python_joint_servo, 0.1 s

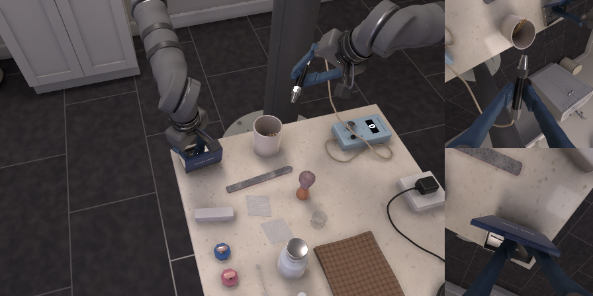R joints 75 11 -95 50 -120 92 -62, 632 -87 777, -9 3 -100, 96 -28 -9, 10. L joints 70 51 -72 108 -98 91 -150, 445 118 961, -22 -54 -81, 14 -84 53, 17. Camera 1153 206 1611, -55 -23 -80, -36 93 -2
right.servo_j([1.306, 0.187, -1.659, 0.873, -2.090, 1.614, -1.075])
right.gripper.move(0.010)
left.servo_j([1.218, 0.886, -1.261, 1.885, -1.710, 1.589, -2.624])
left.gripper.move(0.017)

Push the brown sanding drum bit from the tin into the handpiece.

right.servo_j([1.305, 0.190, -1.661, 0.883, -2.097, 1.608, -1.062])
left.servo_j([1.218, 0.886, -1.260, 1.884, -1.709, 1.590, -2.624])
left.gripper.move(0.000)
